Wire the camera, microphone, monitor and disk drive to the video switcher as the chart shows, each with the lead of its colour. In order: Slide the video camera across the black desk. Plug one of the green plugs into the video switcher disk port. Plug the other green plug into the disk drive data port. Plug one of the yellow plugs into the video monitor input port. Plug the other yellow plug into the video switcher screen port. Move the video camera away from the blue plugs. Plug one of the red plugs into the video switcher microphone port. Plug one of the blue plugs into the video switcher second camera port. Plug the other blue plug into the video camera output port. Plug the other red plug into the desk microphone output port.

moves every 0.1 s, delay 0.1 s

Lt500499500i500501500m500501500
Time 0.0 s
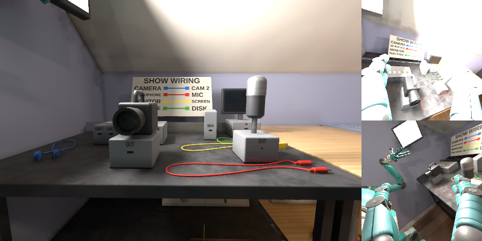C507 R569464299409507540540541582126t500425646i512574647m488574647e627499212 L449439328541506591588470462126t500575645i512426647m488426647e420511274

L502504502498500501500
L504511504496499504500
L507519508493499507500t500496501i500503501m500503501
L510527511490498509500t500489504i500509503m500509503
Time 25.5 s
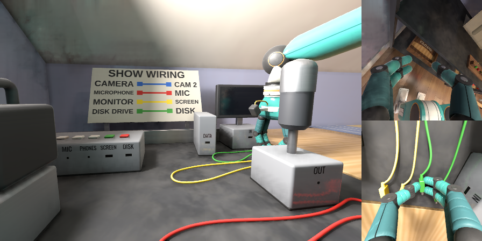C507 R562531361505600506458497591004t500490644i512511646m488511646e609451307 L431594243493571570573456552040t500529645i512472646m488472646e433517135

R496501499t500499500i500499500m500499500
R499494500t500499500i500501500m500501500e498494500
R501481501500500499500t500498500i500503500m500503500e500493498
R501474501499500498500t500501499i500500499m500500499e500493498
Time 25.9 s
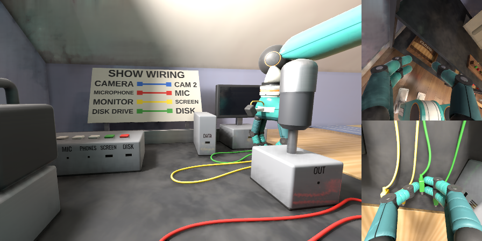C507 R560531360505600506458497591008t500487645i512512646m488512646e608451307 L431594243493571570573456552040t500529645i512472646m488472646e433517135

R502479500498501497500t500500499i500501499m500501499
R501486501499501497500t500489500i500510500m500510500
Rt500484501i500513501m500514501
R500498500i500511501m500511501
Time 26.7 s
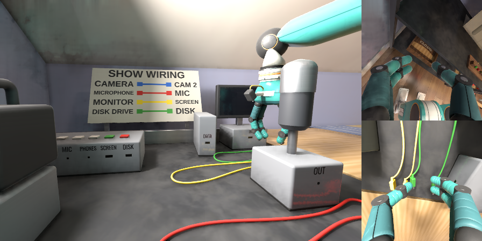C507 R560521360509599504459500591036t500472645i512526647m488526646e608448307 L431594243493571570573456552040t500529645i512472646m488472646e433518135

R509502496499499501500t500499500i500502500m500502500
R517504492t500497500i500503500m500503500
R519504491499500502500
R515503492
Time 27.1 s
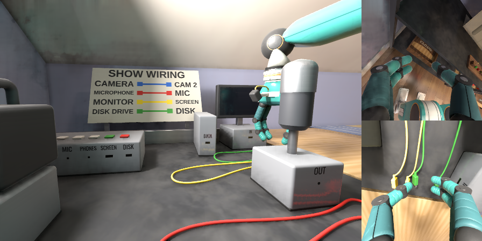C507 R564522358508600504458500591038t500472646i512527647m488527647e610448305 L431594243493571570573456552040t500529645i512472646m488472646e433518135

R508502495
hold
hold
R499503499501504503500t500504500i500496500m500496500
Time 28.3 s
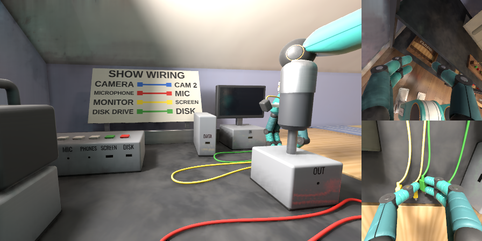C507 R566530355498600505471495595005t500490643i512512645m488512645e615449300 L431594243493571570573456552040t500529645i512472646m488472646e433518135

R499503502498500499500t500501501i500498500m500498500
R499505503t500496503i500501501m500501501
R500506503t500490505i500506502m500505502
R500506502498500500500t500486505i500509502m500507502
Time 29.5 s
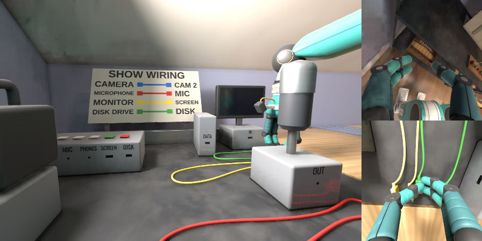C507 R565530357500600500471500596000t500497643i512507647m488507647e612450304 L431594243493571570573456552040t500529645i512472646m488472646e433518136

R500482500t500504498i500494497m500493497
R500479499t500505498
R500482500t500505498i500494498m500494498
R500489500t500506497m500493497
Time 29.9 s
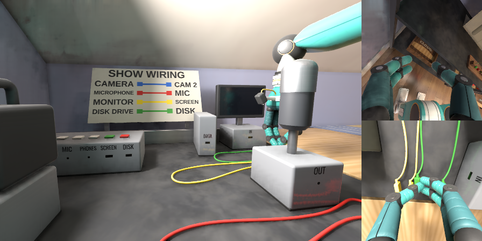C507 R565524357500600500471500596000t500497644i512505646m488504646e613449302 L431594243493571570573456552040t500529645i512472646m488472646e433518135

Rt500507497i500493497
Rm500492497
Rt500508496i500492496m500492496
hold
Rt500499499i500501499m500501499
Rt500483502i500516501m500516501
Rt500477502i500523501m500526501
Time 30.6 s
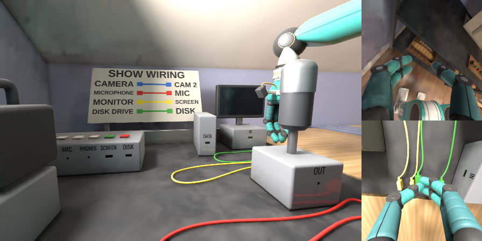C507 R565521357500600500471500596000t500497643i512504646m488504646e613449302 L431594243493571570573456552040t500529645i512472646m488472646e433518135

Rt500473502i500524501m500524501
Rm500516500
Rt500491500
hold
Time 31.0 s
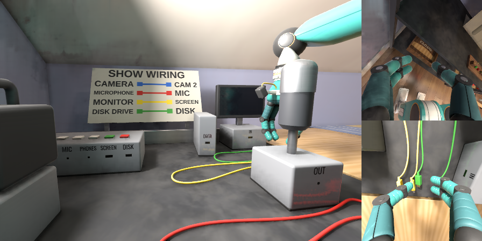C507 R565521357500600500471500596040t500471646i512528647m488528647e613449302 L431594243493571570573456552040t500529645i512472646m488472646e433518135

hold
hold
R501504496495500499500t500504500i500496500m500495500
R501509492490501497500t500509500i500491500m500490500
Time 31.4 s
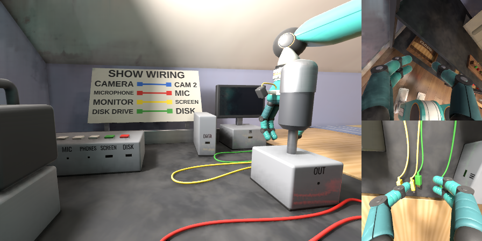C507 R565522357500600499471501596045t500468646i512531647m488531647e613449302 L431594243493571570573456552040t500529645i512472646m488472646e433518135

R502513489486502496500t500512500i500488500m500488500
R502514489486502496500t500512500i500488500m500488500e487503514
R501513493491501497500t500512500i500488500m500488500
R500511498496500498500t500505499i500496499m500496499
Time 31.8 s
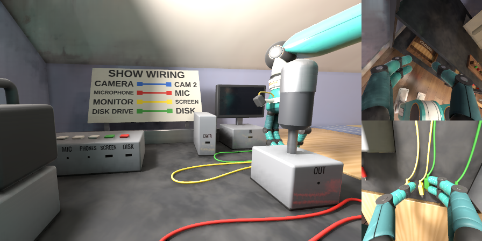C507 R566527352505598480473520594020t500481646i512519647m488518647e609450307 L431594243493571570573456552040t500529645i512472646m488472646e433517135

R500509500497500499500t500515494i500488496m500488496
R500506501t500502499i500498499m500498499
R500503501499500500500t500512495i500490497m500490497
Rt500518490i500485493m500485493
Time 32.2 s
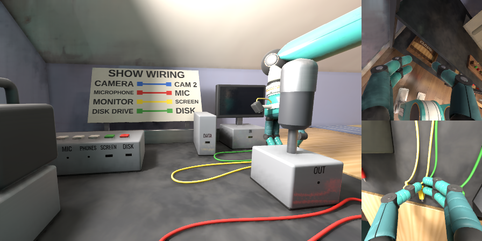C507 R566530352506597477474524593001t500491643i512510645m488509644e607451309 L431594243493571570573456552040t500529645i512472646m488472646e433517135

Rt500524486i500480491m500481491
Rt500516492i500486494m500487494
Rt500509496i500491497m500491497
Rt500488506i500508504m500508504
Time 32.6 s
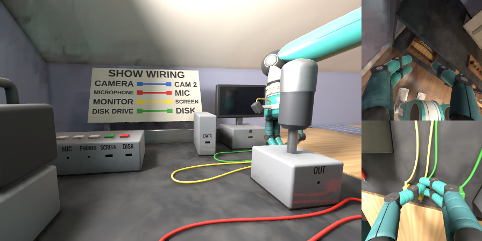C507 R566530352506597477474524593000t500500640i512503643m488503643e606451309 L431594243493571570573456552040t500529645i512472646m488472646e433517135

hold
hold
Rm500505502
hold
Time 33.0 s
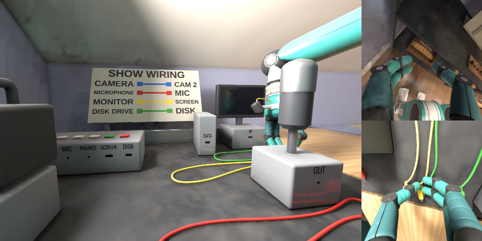C507 R566530352506597477474524593003t500489645i512510646m488508645e606451309 L431594243493571570573456552040t500529645i512472646m488472646e433517135

Rm500505502
hold
Rm500506502
hold
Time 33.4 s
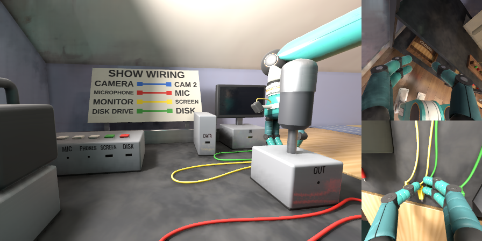C507 R566530352506597477474524593004t500488645i512511646m488509645e606451309 L431594243493571570573456552040t500529645i512472646m488472646e433517135

Rm500506502
Rm500506503
Rm500507503
hold
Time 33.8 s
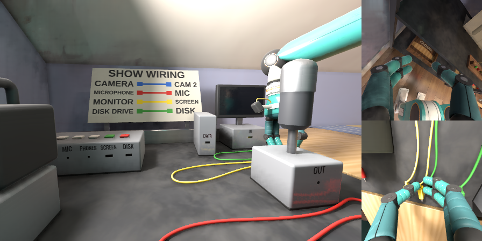C507 R566529352506597477474524593005t500488645i512511646m488509646e606451309 L431594243493571570573456552040t500529645i512472646m488472646e433517135

hold
Rm500507503
hold
Rm500508503
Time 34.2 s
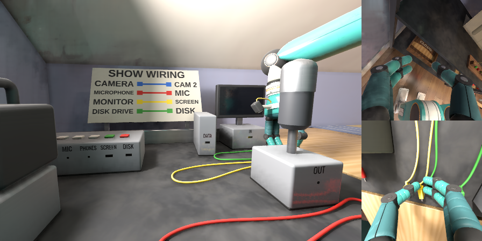C507 R566529352506597477474524593005t500488645i512511646m488510646e606451309 L431594243493571570573456552040t500529645i512472646m488472646e433517135

hold
hold
R500502503m500508503
R499501505
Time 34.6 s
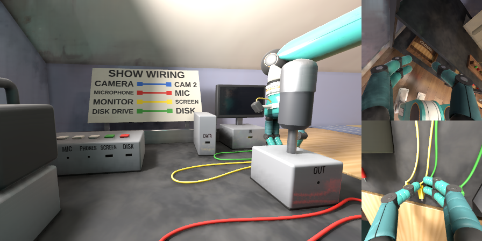C507 R566529352506597477474524593005t500488645i512511646m488510646e606451309 L431594243493571570573456552040t500529645i512472646m488472646e433517135

R499502508m500509503
R498502511
R498502512
R498502511
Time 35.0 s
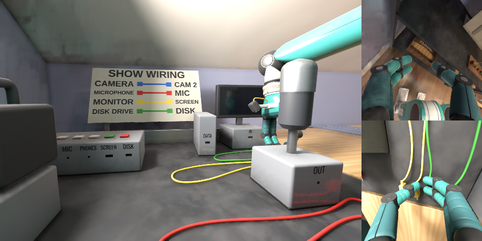C507 R566529356506597477474524593005t500488645i512511646m488511647e604452311 L431594243493571570573456552040t500529645i512472646m488472646e433517135

R499502508
hold
hold
hold
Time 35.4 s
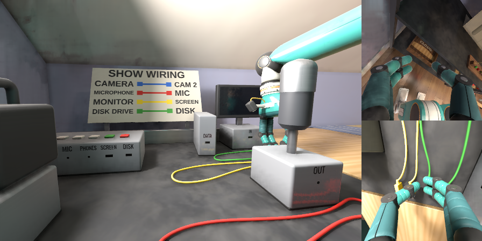C507 R565529358506597477474524593005t500488645i512511646m488511647e602452313 L431594243493571570573456552040t500529645i512472646m488472646e433517135

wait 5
R501495501503500500500t500497500i500503500m500511502
R502490502506500501500t500495500i500505500m500514502
R503490504511500501500t500491500i500509500m500512500
R503493505515500502500t500496500i500504500m500499498
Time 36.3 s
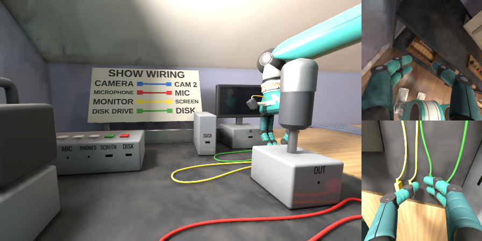C507 R566527359506598481473520594013t500486645i512513646m488520648e604451311 L431594243493571570573456552040t500529645i512472646m488472646e433517135

R502496504514499502500t500492500i500508500m500501498
R502497503510500501500i500506500
hold
Rm500501500
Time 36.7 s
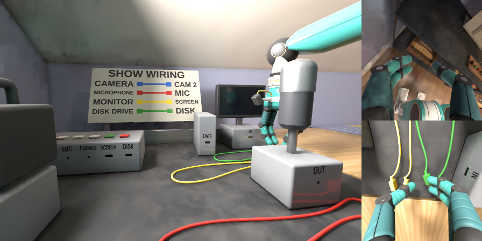C507 R567525361504600500473501596027t500478645i512521646m488523647e610450305 L431594243493571570573456552040t500529645i512472646m488472646e433517135

hold
hold
R497503500503493502500t500502500i500498500m500498500
R493505501506486504500t500509497i500492498m500493498
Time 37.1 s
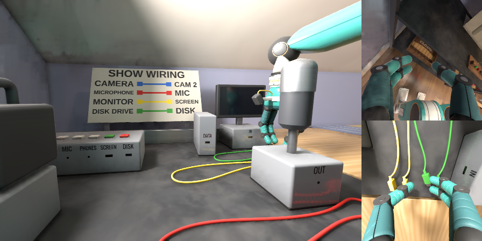C507 R566525361503600501472500596031t500476645i512523647m488524647e611449305 L431594243493571570573456552040t500529645i512472646m488472646e433517135

R491508501507481505500t500504500i500495500m500495500
R491511501506481506500t500507498i500494498m500494498
R496513502504488504500t500516494i500487496m500487496
R501512503t500501500i500498500m500498500
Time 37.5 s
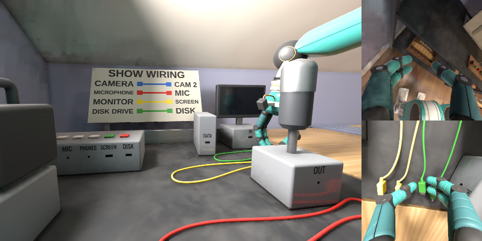C507 R563529362494599510449489585017t500483644i512517645m488517645e613450302 L431594243493571570573456552040t500529645i512472646m488472646e433517135

R504509503t500507498i500493499m500493499
R505505503500500500500t500489505i500508503m500507503
R505505502t500487506
Rt500484506i500507502m500508502
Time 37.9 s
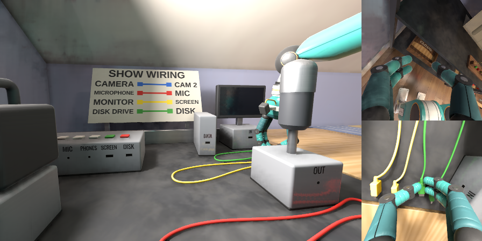C507 R564531363493599511448487584007t500490641i512514645m488515646e613451303 L431594243493571570573456552040t500529645i512472646m488472646e433517136

Rt500485506m500503501
Rt500495501
Rt500497501m500499500
Rt500503500i500497500m500495499
